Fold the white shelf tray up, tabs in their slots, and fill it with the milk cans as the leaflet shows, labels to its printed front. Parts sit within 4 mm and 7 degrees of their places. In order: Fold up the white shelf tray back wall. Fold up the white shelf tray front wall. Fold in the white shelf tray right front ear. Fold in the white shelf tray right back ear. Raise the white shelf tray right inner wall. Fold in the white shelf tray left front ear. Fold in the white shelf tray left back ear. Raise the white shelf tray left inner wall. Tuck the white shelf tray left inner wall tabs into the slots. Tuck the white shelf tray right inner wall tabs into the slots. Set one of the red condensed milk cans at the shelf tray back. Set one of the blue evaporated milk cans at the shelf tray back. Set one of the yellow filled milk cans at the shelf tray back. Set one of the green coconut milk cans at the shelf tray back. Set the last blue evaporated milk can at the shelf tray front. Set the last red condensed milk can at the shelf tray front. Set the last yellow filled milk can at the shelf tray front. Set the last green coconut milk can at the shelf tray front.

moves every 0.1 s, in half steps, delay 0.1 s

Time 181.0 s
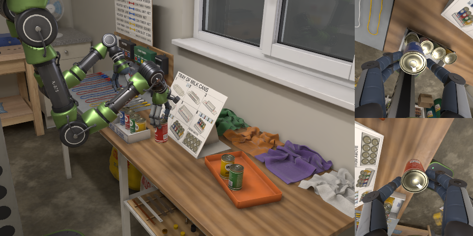C525 R483661598500600500453500412046t500468645i512531646m488532646e407649550 L429661691500600500581500441046t500532645i512469646m488468647e355647654

B485543521
B488536517
B490529514
B492522511
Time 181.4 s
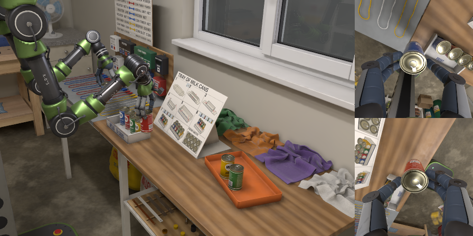C525 R468661617500600500458500409046t500468645i512531646m488532646e395649565 L409661706500600500584500446046t500532645i512469646m488468647e338647665

B495516508
L501496496 B498508504
hold
hold
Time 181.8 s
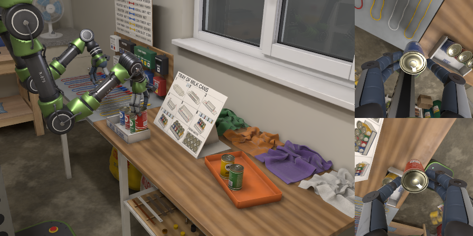C525 R464661621500600500459500409046t500468645i512531646m488532646e392649568 L404661710500600500585500447046t500532645i512469646m488468647e333647668

hold
hold
hold
hold
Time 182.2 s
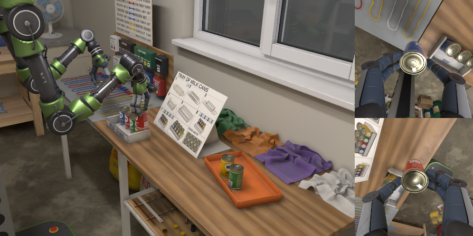C525 R465662621500600500459500409046t500468645i512531646m488532646e392649568 L405661710500600500585500447046t500532645i512469646m488468647e333647668

hold
hold
hold
L518500471501516498500
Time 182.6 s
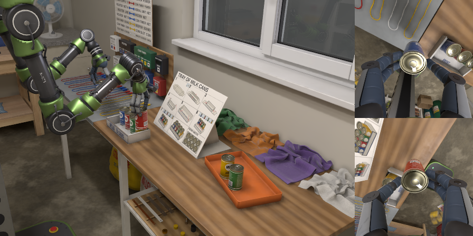C525 R465662621500600500459500409046t500468645i512531646m488532646e392649568 L405661710500600500585500447046t500532645i512469646m488468647e333647668

L538502442501534496500
L560504408503552493500
L574504388503562493500
L581504380504566493500
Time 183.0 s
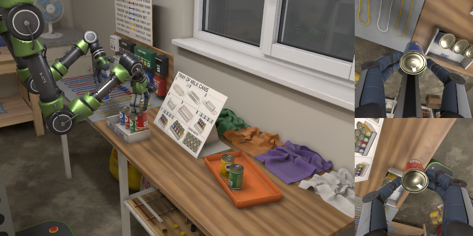C525 R465662621500600500459500409046t500468645i512531646m488532646e392649568 L413662698503600501569499428046t500532645i512469646m488468647e336647666

L578504385504564493500
L565504402503554493500
L550502423503542493500
L530500452501526496500
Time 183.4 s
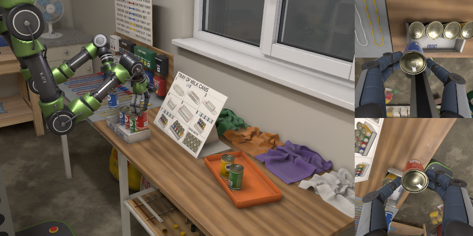C525 R465662621500600500459500409046t500468645i512531646m488532646e392649568 L425663681507600502542499409046t500532645i512469646m488468647e342645664

L513498476
hold
hold
hold
hold
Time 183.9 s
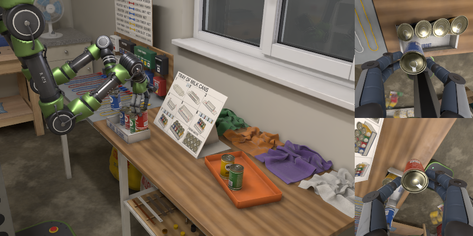C525 R465662621500600500459500409046t500468645i512531646m488532646e392649568 L427663678508600502537499407046t500532645i512469646m488468646e343645663

hold
hold
L498500500
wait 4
L501500496498502509500
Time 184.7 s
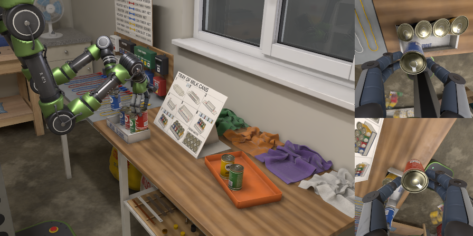C525 R465662621500600500459500409046t500468645i512531646m488532646e392649568 L427664678508600502537499407046t500532645i512469646m488468646e343645663

L506504490495504515500
L506514490497506515500
L504526493
L501544498
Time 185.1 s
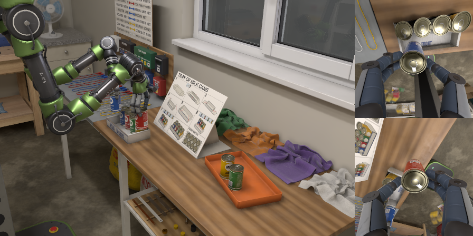C525 R465662621500600500459500409046t500468645i512531646m488532646e392649568 L428666677500600500535500406046t500532645i512469646m488468646e347644664

L500556502
L501566504
L499568504
L494554508
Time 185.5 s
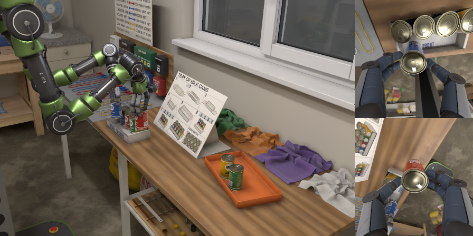C525 R465662621500600500459500409046t500468645i512531646m488532646e392649568 L428677677500600500535500406046t500532645i512469646m488468647e345644663

L484534510
L478520513
L479512515
L483512516
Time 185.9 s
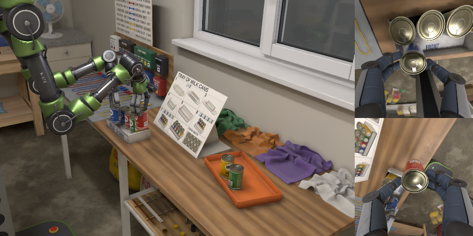C525 R465662621500600500459500409046t500468645i512531646m488532646e392649568 L426682679500600500535500406046t500532645i512469646m488468647e342645663

L487516515
L493526512
L496532507
L497532503
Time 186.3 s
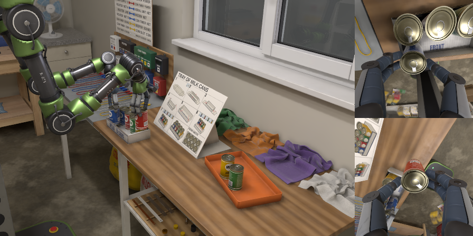C525 R465662621500600500459500409046t500468645i512531646m488532646e392649568 L425686681500600500535500406046t500532645i512469646m488468647e341646663

L498526500
L498516500
hold
hold
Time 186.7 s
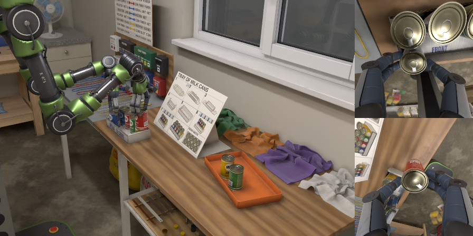C525 R465662621500600500459500409046t500468645i512531646m488532646e392649568 L425690682500600500535500406046t500532645i512470646m488469646e340646663

hold
Lt500492499i500507499m500508499
Lt500499500i500500501m500500501
Rt500516496i500487498m500484495 Lt500501500i500498500m500498500
Lt500502500i500497500m500497500
Lt500503500i500496500m500496500
Li500497500m500497500
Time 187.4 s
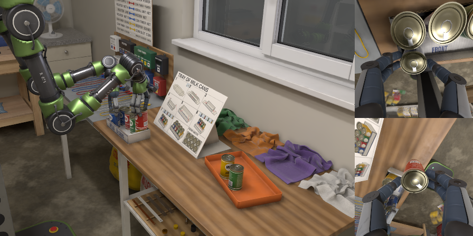C525 R465662621500600500459500409046t500468645i512531647m488532646e392649568 L425690682500600500535500406051t500535645i512467647m488466647e340646663

Lt500502500
hold
R487498513500496500500 L498488499i500499500
R470500540500490500500 L498466499
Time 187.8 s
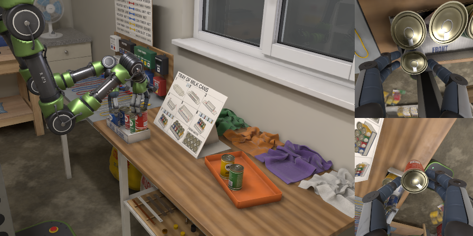C525 R465662621500600500460500408046t500468645i512531647m488532646e392649568 L425689682500600500535500406055t500537645i512465647m488464647e340646663

R450502574500484500500 L488442503500496500500i500499500
R432502602500478500500 L469422509500488500500
R418504622500476500500 L437420519501476498500
R410504632500474500500 L398430530501462496500
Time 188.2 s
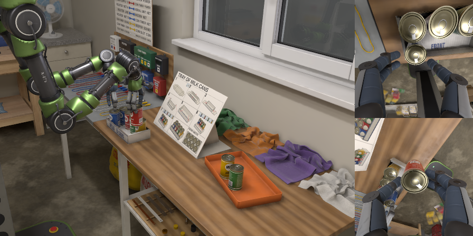C525 R455663636500600500470500405046t500468645i512531647m488532646e391649572 L421679683501600501540500408056t500537645i512464647m488464647e338647663

R409504630500474500500 L369440537503450493500
R414502623502476500500 L353448541503442493500
R424504606502480500500 L355452538503440493500
R440502586502486501500 L365456536501442494500
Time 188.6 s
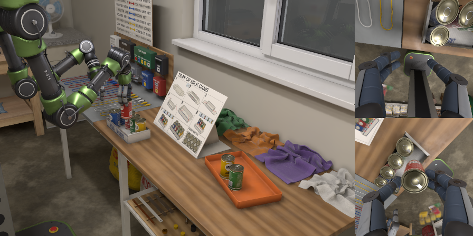C525 R441664657501600499483499401046t500468645i512531647m488532646e391647579 L399669690505600502566499425056t500537645i512464647m488464647e321650656

R458502559502490501500 L384464531501448496500
R477500534 L407470524501456496500
L434480518501468498500
L463488509
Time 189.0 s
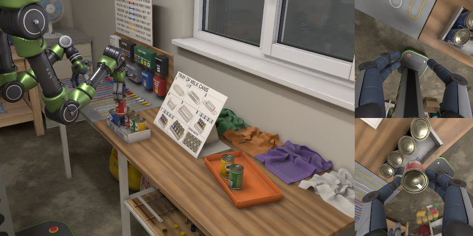C525 R436664665500600500488500401046t500468645i512531647m488532646e391646583 L382664695507600504583496445056t500537645i512464647m488464647e311651648

R500496498
hold
hold
hold
hold
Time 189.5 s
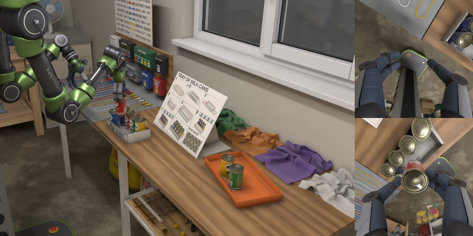C525 R436664665500600500488500401046t500468645i512531647m488532646e391646583 L380664696507600505585497447056t500537645i512464647m488464647e310651647

hold
L499498496
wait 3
R500514498500498500500
R500530498500496500500
R500550498
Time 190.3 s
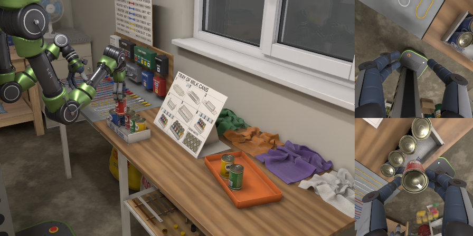C525 R436665665500600500488500401046t500468645i512531647m488532646e391647582 L380664695507600505585497447056t500537645i512464647m488464647e310651647

R502560500500496500500
R502568500
R500568502
R493554506
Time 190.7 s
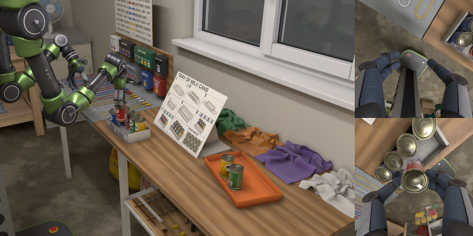C525 R437675665500600500490500400046t500468645i512531647m488532646e389648580 L380664695507600505585497447056t500537645i512464647m488464647e310651647

R484536510
R478520513
R479514515
R483512514
